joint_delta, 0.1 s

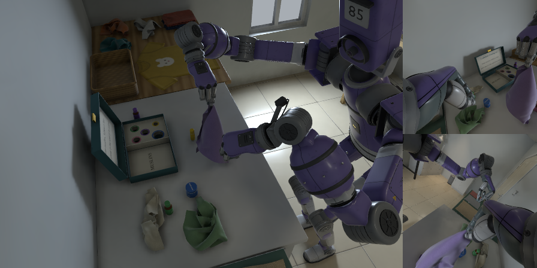R joints 116 34 -51 70 114 -96 -50, 550 -113 323, -2 17 -98, -9 98 18, 0, tips 14 41 124, 17 52 126, 6 45 63, -10 43 56. L joints 105 44 -42 109 71 -86 51, 550 106 322, 2 -37 -93, -98 18 -9, 0, tips 14 -39 125, 18 -50 125, 6 -43 73, -10 -40 65. Torso joints 371. Base. Camera 745 625 971, -14 -68 -72, -97 26 -5

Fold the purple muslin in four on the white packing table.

R521480508471513478497501t503509497i502490496m500500501r500499500 L454511534453565551436503t500509500i498485503m500500500r500500499 B500500500
